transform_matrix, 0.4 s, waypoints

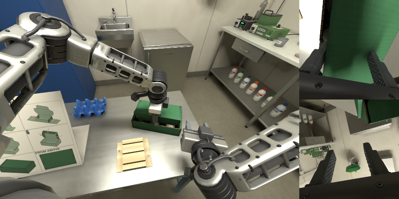R 394 -74 160, 91 5 -40, -5 100 2, 50. L 464 86 91, 18 2 -98, 98 7 19, 69. Base. Head 16 45. Camera 118 22 526, 68 19 -71, 27 -96 0
right matrix: -0.401 -0.049 0.915 0.394 -0.004 0.999 0.052 -0.074 -0.916 0.017 -0.401 0.160; gripper: 0.050
left matrix: -0.077 0.980 0.185 0.464 0.997 0.075 0.017 0.086 0.003 0.186 -0.983 0.091; gripper: 0.069
base: 0.000 0.000 0.000
head: 0.275 0.783

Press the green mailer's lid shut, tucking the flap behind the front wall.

right matrix: -0.399 -0.048 0.916 0.394 -0.004 0.999 0.051 -0.076 -0.917 0.017 -0.399 0.161
left matrix: -0.077 0.983 0.168 0.462 0.997 0.076 0.016 0.085 0.003 0.169 -0.986 0.087; gripper: 0.074
head: 0.271 0.778
